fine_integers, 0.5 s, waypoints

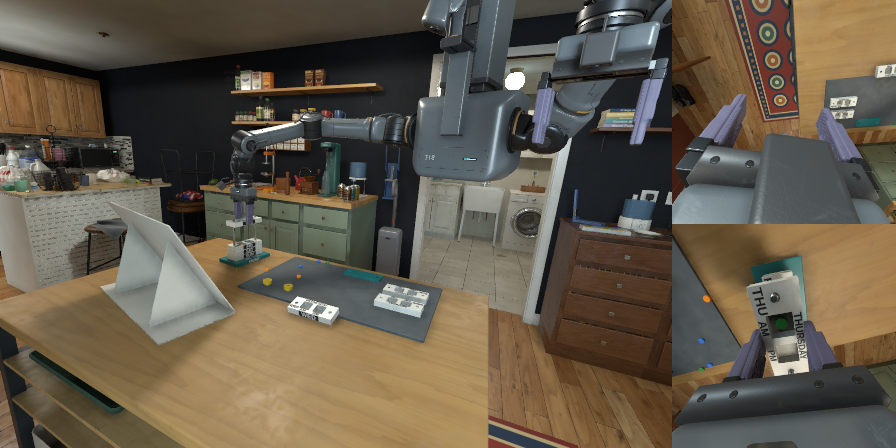R 484 -611 167, 0 0 -100, 18 -98 0, 50. L 542 374 470, 0 0 -100, 0 -100 0, 94. Base. Camera 1086 425 432, -72 -66 -23, -68 73 5
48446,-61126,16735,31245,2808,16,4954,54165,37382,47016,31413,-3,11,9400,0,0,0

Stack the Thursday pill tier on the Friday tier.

48450,-61138,11838,31246,2808,16,3997,54166,37382,47018,31413,-3,10,9400,-2,0,-1
